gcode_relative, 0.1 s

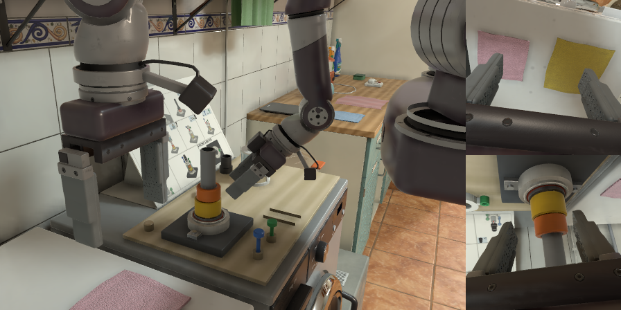R 439 -40 981, 64 26 -72, -38 92 -1, 70. L 363 374 1131, 0 0 -100, 0 100 0, 94. Base. Camera 86 666 1339, 43 -83 -35, -89 -46 2

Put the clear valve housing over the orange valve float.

T1 G91 G1 X5.5 Y-20.0 Z2.5 A-2.8 B2.3 C-0.8 S74.6
